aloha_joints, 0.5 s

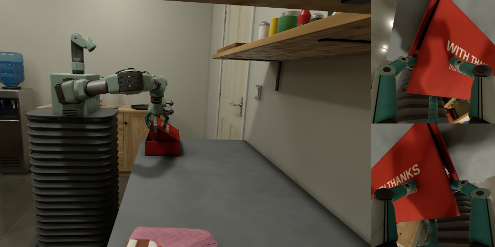R joints 103 36 -100 114 -102 84 23, 447 -89 142, 1 23 -97, -88 -46 -12, 76, tips 0 -47 147, 41 23 146, -38 22 147. L joints 101 37 -96 111 -104 89 13, 455 106 142, -2 -22 -97, 84 -52 11, 77, tips 0 47 147, 41 -23 147, -40 -23 147. Torso joints 306. Base. Camera 470 -1425 443, 10 98 -20, 99 -9 4
[1.755, 0.654, -1.680, 1.936, -1.813, 1.560, 0.232, 0.54, 0.000, 0.047, 0.147, 0.041, -0.023, 0.147, -0.040, -0.023, 0.147, 1.803, 0.623, -1.739, 1.982, -1.789, 1.469, 0.407, 0.53, 0.000, -0.047, 0.147, 0.041, 0.023, 0.146, -0.038, 0.022, 0.147, 0.306, 0.000, 0.000, 0.000]

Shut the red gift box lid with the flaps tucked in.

[1.755, 0.653, -1.680, 1.936, -1.813, 1.560, 0.233, 0.43, 0.000, 0.044, 0.147, 0.035, -0.022, 0.146, -0.037, -0.021, 0.146, 1.803, 0.622, -1.740, 1.979, -1.789, 1.469, 0.406, 0.42, 0.000, -0.044, 0.147, 0.037, 0.022, 0.146, -0.028, 0.015, 0.146, 0.306, 0.000, 0.000, 0.000]
